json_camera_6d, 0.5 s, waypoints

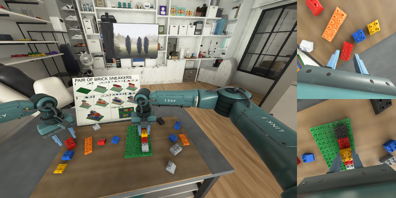R -23 172 513, 0 87 50, 99 -5 9, 30. L -392 193 478, 0 86 51, -64 39 -66, 44. Base. Camera 464, 0 -87 -50
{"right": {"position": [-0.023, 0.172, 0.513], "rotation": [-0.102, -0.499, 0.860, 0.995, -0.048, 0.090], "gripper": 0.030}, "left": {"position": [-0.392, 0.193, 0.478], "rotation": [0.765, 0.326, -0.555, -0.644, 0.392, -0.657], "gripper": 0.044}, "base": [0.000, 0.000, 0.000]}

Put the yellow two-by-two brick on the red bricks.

{"right": {"position": [-0.022, 0.172, 0.514], "rotation": [-0.103, -0.498, 0.861, 0.995, -0.057, 0.086], "gripper": 0.044}, "left": {"position": [-0.393, 0.211, 0.490], "rotation": [0.765, 0.325, -0.556, -0.644, 0.391, -0.658], "gripper": 0.044}, "base": [0.000, 0.000, 0.000]}
